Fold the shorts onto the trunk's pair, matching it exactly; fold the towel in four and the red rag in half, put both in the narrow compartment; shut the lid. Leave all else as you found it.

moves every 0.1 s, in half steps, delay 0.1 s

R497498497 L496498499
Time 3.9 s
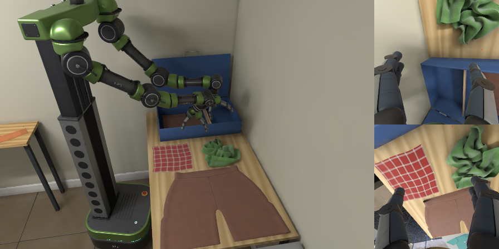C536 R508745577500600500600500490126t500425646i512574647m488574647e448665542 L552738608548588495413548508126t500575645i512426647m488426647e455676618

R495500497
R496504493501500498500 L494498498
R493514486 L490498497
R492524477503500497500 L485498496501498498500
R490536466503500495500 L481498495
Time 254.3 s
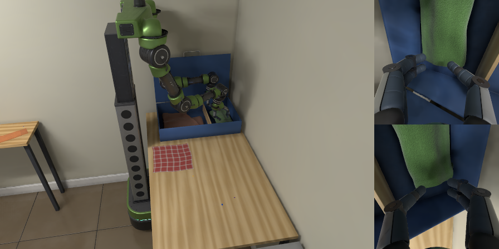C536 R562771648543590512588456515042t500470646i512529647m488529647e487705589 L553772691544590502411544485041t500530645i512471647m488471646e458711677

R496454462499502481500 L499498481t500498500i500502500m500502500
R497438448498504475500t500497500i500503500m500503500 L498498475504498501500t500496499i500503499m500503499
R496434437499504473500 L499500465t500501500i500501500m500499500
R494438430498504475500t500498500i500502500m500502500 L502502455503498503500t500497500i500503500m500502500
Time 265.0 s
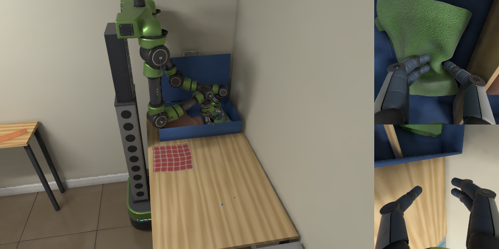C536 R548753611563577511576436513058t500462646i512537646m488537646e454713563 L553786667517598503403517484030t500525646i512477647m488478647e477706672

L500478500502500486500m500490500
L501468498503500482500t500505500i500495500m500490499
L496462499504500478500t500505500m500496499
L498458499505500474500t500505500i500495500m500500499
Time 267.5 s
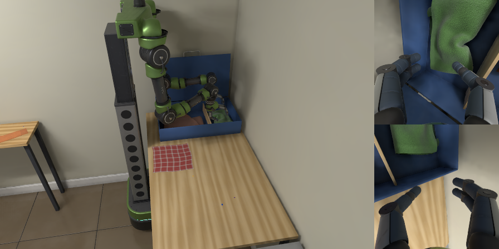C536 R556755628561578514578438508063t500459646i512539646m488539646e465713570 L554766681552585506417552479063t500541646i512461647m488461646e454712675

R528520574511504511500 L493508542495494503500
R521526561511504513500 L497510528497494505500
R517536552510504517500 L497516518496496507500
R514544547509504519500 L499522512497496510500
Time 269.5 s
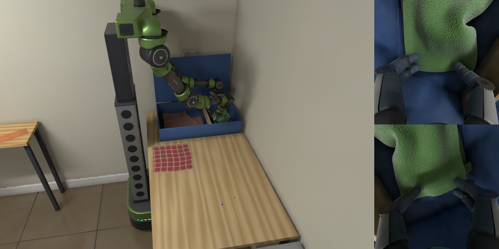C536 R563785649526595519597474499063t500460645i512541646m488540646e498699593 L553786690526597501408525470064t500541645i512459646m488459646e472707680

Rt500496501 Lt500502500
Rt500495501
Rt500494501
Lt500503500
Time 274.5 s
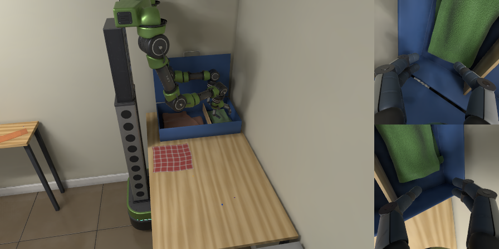C536 R561761640549585518586449505060t500461645i512538646m488538646e479697580 L554766693541590514418543462068t500543645i512458646m488458646e460699677

R455474420490498483500m500499500 L505488483492466490500t500501500
R449476412490498483500 L505490483492462490500t500502500i500499500m500498500
R445478411490498485500t500504500i500497500m500497500 L505490481490460489500
R444482415489498487500t500501500i500498500m500498500 L505492481490460491500i500498500
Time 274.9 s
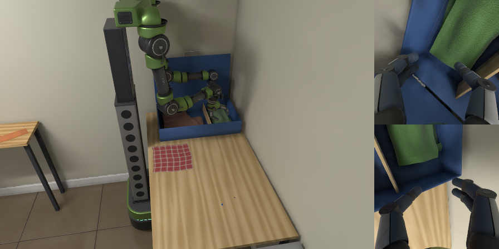C536 R556756628557581515581442509059t500462645i512538646m488538646e467700572 L555765691543588518429546446071t500545645i512457646m488457646e457699677

R445486426490500489500t500503500i500497500m500497500 L507494481490458491500
R448490437t500499500i500499500m500499500 L509494482490458491500t500501500m500499500
R451496452497500497500 L511494482490458491500
R452500463i500501500 L511494482492458492500t500501500i500499500m500498500
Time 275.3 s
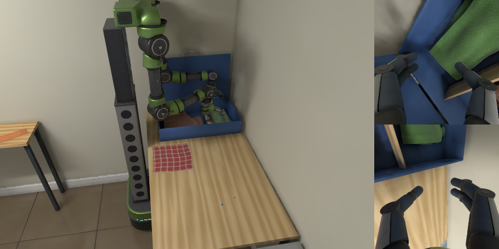C536 R547754616562578511577437512055t500464645i512535646m488536646e455701563 L556764688543587524446546429073t500546645i512455646m488456646e456700676

R452504471 L511496482492460492500t500501500
R453504475499500502500 L511498482494460492500t500502500i500498500
R459504481 L511498482494460492500t500501500
R469504486 L513500483494460490500t500501500m500499500
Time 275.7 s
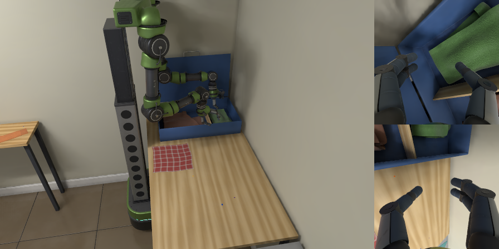C536 R540754610562578511577437513056t500463645i512536646m488536646e447700558 L558763686541587529465544417076t500547645i512454646m488454646e455700675

R482502491499500502500 L515500483494458490500t500501500
R491502496 L519502484497456489500t500502500i500499500m500498500
L521504485497454489500
L524506486497452489500i500498500
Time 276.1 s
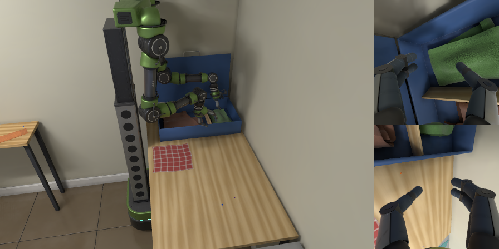C536 R536755609561579511578438513056t500463645i512536646m488536646e445700556 L560763683537586536487543411078t500548645i512453646m488453646e456700675

L524506486497452489500
L526506486495452488500t500501500i500498500m500499500
L526508486497454489500
L526510488497456489500t500502500m500498500
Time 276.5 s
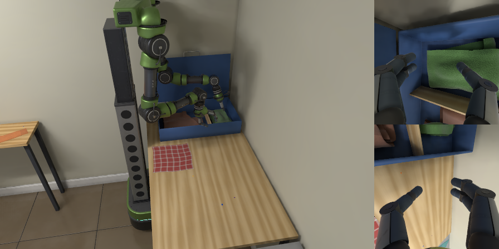C536 R536755609561579511578438513056t500463645i512536646m488536646e445700556 L564764681531584544514542410080t500549645i512452646m488452646e458699674

L526512488497460489500i500499500
L526512488496464491500m500498500
L524514488498468491500i500499500
L521514489498472493500t500501500i500498500
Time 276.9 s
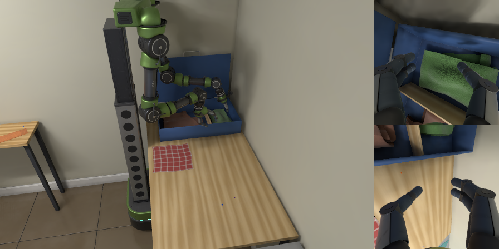C536 R536755609561579511578438513056t500463645i512536646m488536646e445700556 L568766680525584549536538415083t500551645i512451647m488450646e463698672

L517516490499480496500m500499500
L515518491499486496500
L513526491
L510536492500496500500
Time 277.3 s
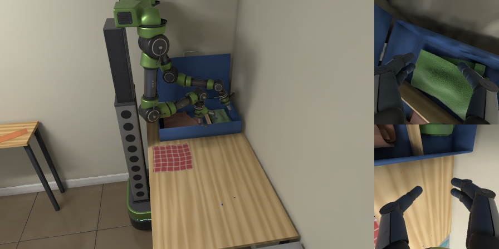C536 R536755609561579511578438513056t500463645i512536646m488536646e445700556 L572769678521583551548537421085t500552645i512449647m488450646e467697671

L510548492499500504500
L508558494
L506556493499500504500
L503548495499500504500
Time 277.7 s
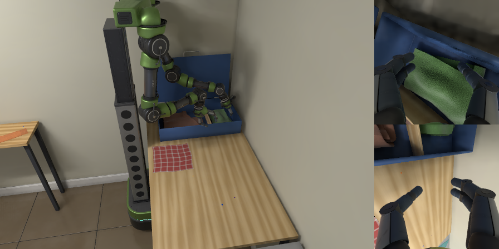C536 R536755609561579511578438513056t500463645i512536646m488536646e445700556 L574777677519584551549537421085t500552645i512449647m488449646e474694670

L501528496
hold
hold
hold
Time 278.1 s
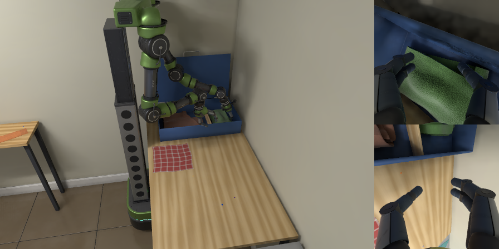C536 R536755609561579511578438513056t500463645i512536646m488536646e445700556 L574782676518584551549538421085t500552645i512449647m488449646e477693670

hold
L499502498
L500506494
L501508488
L503510482
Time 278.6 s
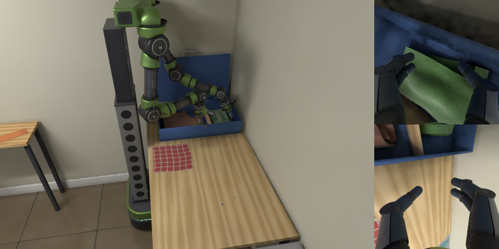C536 R536755609561579511578438513056t500463645i512536646m488536646e445700556 L574783676518584551549537421085t500552645i512449647m488449646e478693670

L503506480
L504504478
L504500476
L503500474
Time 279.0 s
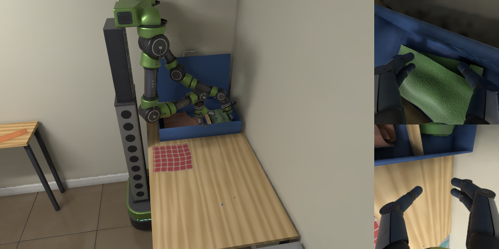C536 R536755609561579511578438513056t500463645i512536646m488536646e445700556 L575784673518584551549537421085t500552645i512449647m488449646e480692669

L504500470
L504500470
L504500470
L504498470
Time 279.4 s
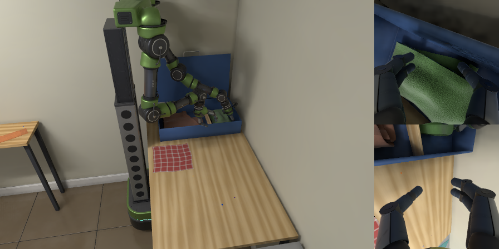C536 R536755609561579511578438513056t500463645i512536646m488536646e445700556 L576785668518584551549538421085t500552645i512449647m488449646e482691667

L502500469
L501500471
L504500470
L504500468
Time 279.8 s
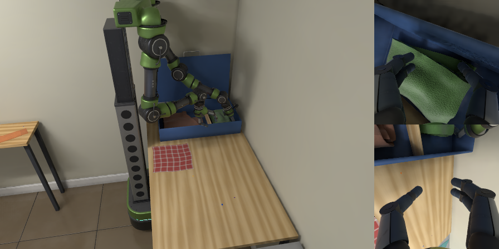C536 R536755609561579511578438513056t500463645i512536646m488536646e445700556 L577785664518584551549538421085t500552645i512449647m488449646e484689665

L504500468
L504500470
L503500474
L502500476
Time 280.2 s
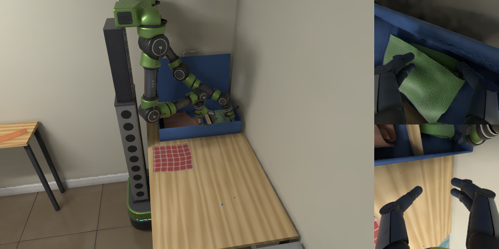C536 R536755609561579511578438513056t500463645i512536646m488536646e445700556 L578785659518584551549538421085t500552645i512449647m488449646e486688662

L501500482
L499500487
hold
hold
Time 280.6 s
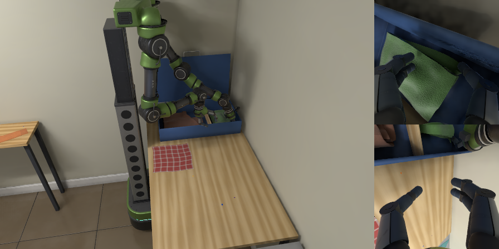C536 R536755609561579511578438513056t500463645i512536646m488536646e445700556 L578785656518584551549537421085t500552645i512449647m488449646e488686661

L498498499
L498498499t500501500
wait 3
L498504501492502498500
L499508502486504498500
L500510500482506497500
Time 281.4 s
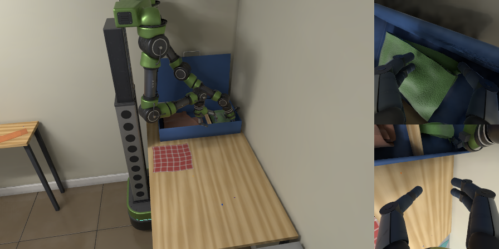C536 R536755609561579511578438513056t500463645i512536646m488536646e445700556 L578786655518585550548536420085t500552645i512449647m488449646e488686660

L502508499483506495500t500501500
L503506495485504496500
L502506492486504496500t500502500
L502504492
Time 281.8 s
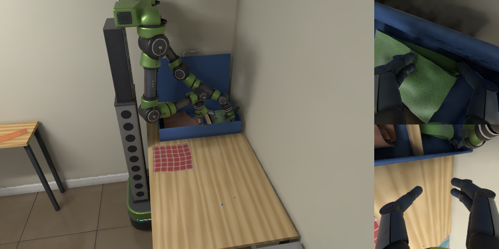C536 R536755609561579511578438513056t500463645i512536646m488536646e445700556 L579787655521589541547527416085t500551645i512449647m488449646e487688663

L500502494494502500500t500503500
L499494496
L496486499
L494474500
